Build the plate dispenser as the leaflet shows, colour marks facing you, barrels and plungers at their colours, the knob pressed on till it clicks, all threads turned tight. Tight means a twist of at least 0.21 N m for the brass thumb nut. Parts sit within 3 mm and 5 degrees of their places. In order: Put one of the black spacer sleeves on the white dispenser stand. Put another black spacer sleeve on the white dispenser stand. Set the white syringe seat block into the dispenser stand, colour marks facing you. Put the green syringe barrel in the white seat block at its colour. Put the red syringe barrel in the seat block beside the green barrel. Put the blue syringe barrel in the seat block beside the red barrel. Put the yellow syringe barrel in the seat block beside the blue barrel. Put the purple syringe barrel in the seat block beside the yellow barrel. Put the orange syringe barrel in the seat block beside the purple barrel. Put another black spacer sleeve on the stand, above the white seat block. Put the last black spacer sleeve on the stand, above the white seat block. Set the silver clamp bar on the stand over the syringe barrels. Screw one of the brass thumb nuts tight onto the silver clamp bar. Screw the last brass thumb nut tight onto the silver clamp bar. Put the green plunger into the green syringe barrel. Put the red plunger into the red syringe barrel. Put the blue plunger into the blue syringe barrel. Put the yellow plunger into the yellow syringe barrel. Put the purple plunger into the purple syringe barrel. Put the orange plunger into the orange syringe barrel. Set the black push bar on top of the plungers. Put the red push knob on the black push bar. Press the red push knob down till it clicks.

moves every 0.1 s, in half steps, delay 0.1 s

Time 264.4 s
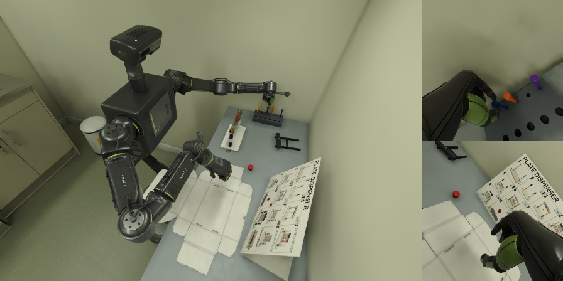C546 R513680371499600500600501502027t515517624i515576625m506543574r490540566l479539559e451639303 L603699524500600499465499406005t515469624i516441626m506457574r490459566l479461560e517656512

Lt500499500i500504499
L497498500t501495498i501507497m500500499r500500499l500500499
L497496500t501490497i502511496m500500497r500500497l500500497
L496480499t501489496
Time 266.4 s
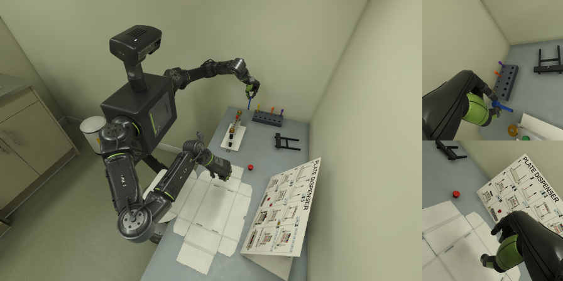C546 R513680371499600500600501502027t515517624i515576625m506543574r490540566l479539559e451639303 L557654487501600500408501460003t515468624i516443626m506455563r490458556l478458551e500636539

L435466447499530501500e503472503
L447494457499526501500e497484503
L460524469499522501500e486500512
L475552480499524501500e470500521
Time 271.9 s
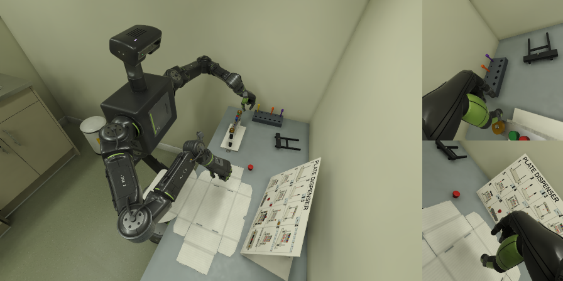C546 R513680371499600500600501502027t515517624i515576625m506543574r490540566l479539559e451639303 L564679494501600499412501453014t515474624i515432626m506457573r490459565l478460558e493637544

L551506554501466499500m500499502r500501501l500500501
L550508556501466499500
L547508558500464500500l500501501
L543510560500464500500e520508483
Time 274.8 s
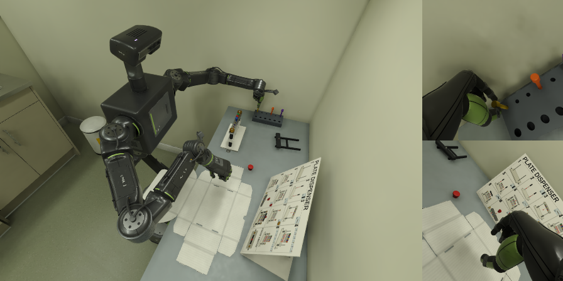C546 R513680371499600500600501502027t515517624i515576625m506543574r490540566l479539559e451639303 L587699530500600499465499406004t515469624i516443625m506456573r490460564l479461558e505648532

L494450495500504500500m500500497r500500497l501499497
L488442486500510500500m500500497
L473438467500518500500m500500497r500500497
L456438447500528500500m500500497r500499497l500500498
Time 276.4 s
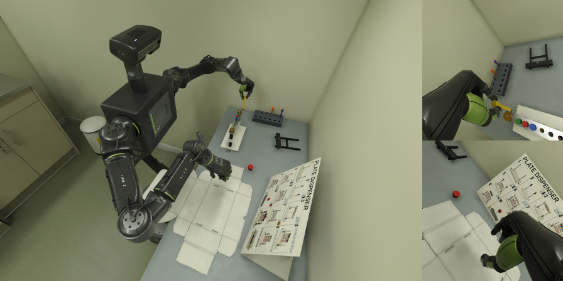C546 R513680371499600500600501502027t515517624i515576625m506543574r490540566l479539559e451640303 L549652481501600500406501467004t515468624i516443626m507455563r489458556l478458551e502633539

L458494448499526501500e514488488
L468526463499524501500
L482554478499524501500
L490568491500524500500
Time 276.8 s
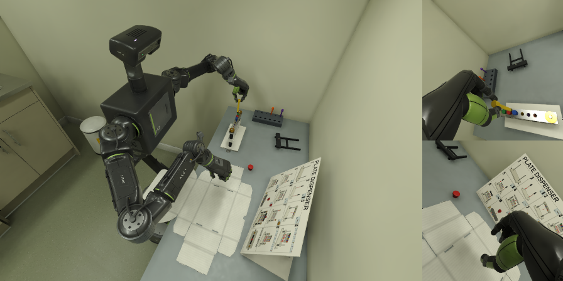C546 R513680371499600500600501502027t515517624i515576625m506543574r490540566l479539559e451639303 L541655470500600500401500488004t515468624i516443626m507455563r489458556l478458551e501632539

L494560497500522500500
L496542499500516500500
L499520499499508499500
L499504499
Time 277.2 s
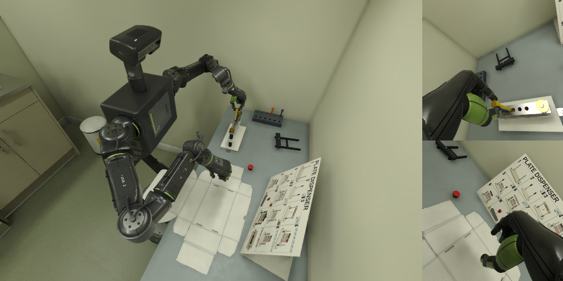C546 R513680371499600500600501502027t515517624i515576625m506543574r490540566l479539559e451639303 L540666470500600500400500501004t515468624i516443626m507455563r489458556l478458551e495633543

hold
hold
L499500499
L499504499
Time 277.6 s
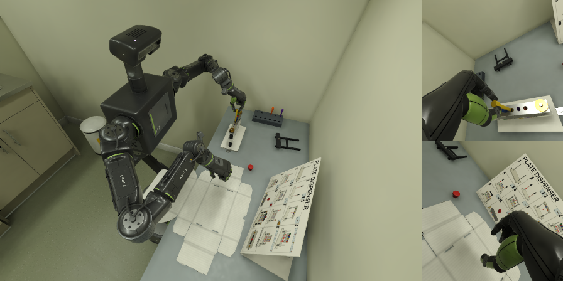C546 R513680371499600500600501502027t515517624i515576625m506543574r490540566l479539559e451639303 L540666470500600499400500501004t515468624i516443626m507455563r489458556l478458551e495633543

L499506499500500497500
L497506500
L497506500500500500500
L497508500
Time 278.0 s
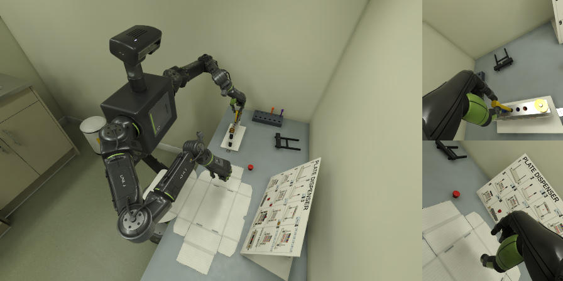C546 R513680371499600500600501502027t515517624i515576625m506543574r490540566l479539559e451639303 L541668470501600499400501501004t515468624i516443626m507455563r489458556l478458551e494633544

hold
hold
hold
L499500499
L499504499
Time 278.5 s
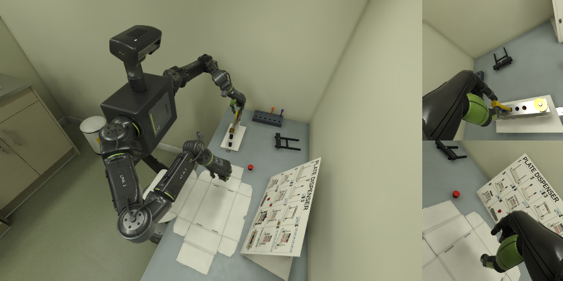C546 R513680371499600500600501502027t515517624i515576625m506543574r490540566l479539559e451639303 L541669470501600499400501501004t515468624i516443626m507455563r489458556l478458551e494634544

L499508499
L497506500
L497502500
L496500499
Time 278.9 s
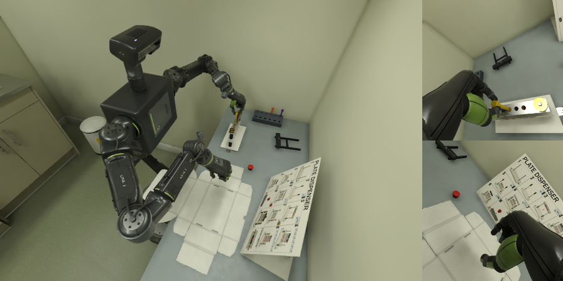C546 R513680371499600500600501502027t515517624i515576625m506543574r490540566l479539559e451639303 L541670470501600499400501501004t515468624i516443626m507455563r489458556l478458551e494634544

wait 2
L499498499
hold
L497500500
L497512500
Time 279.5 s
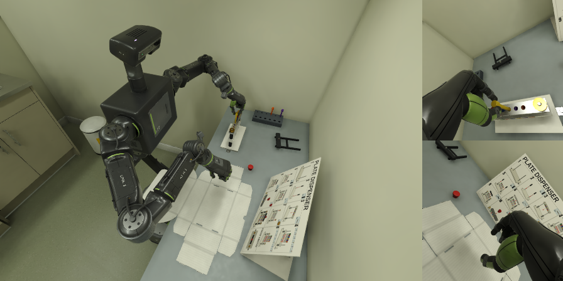C546 R513680371499600500600501502027t515517624i515576625m506543574r490540566l479539559e451639303 L541671470501600499400501501004t515468624i516443626m507455563r489458556l478458551e494634544

L497526500
L497538500
L499544499
L499536499
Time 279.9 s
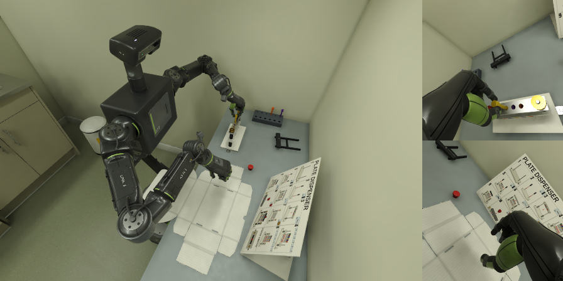C546 R513680371499600500600501502027t515517624i515576625m506543574r490540566l479539559e451639303 L541679470501600499400501501004t515468624i516443626m507455563r489458556l478458551e493636545

L499522499
L497514500
L497510500
L497504500
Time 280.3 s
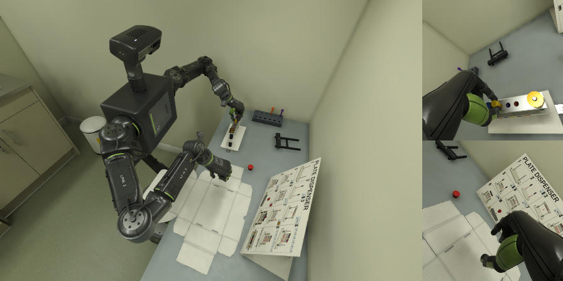C546 R513680371499600500600501502027t515517624i515576625m506543574r490540566l479539559e451639303 L541684470501600499400501501004t515468624i516443626m507455563r489458556l478458551e492637545

hold
hold
Lt501495499i501505499
L499496499t500499500i500501500
Lt500502500i500498500
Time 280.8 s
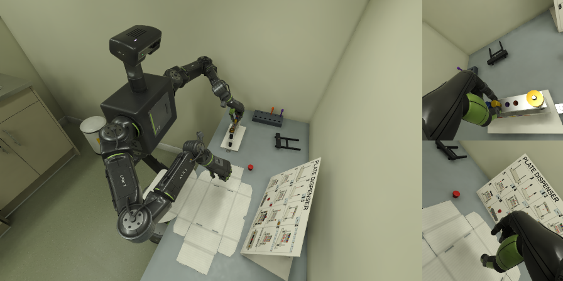C546 R513680371499600500600501502027t515517624i515576625m506543574r490540566l479539559e451639303 L541683470501600499400501501005t515469624i516442626m507455563r489458556l478458551e493637545

L497492500t500504500i499496500
L497480500t500508500i499489499m500500502r500501502l500501501
L500468500m500502506r501503503l501502505
L509466505t500502500i500494499m500501504r500502506l500501504
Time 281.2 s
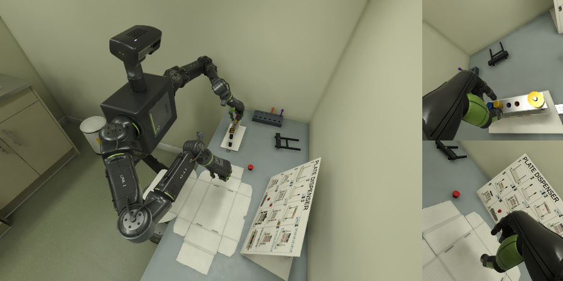C546 R513680371499600500600501502027t515517624i515576625m506543574r490540566l479539559e451639303 L541679470501600499400501501016t515476624i515433625m507456566r490460558l478460553e493636545

L523474513503502500500t500498500m500501507r500501504l501502504
L549488526506504500500r500500503l501501504
L571500537506504500500m499499504r500500502l501501504
L582510544506504500500m499500502r500500502
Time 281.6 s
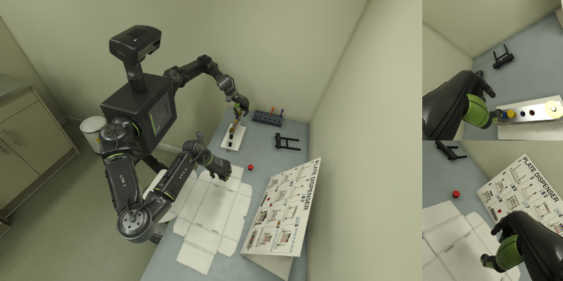C546 R513680371499600500600501502027t515517624i515576625m506543574r490540566l479539559e451639303 L554677477501600503400500503014t515474624i515432625m506456571r490460563l479461558e492635545

L586514545506506500500m500500502r500500502
L587516547507506498500m500500502r500500502l500500501
L589516548507504498500m500500502r500500502
L589516548507504498500e523508483
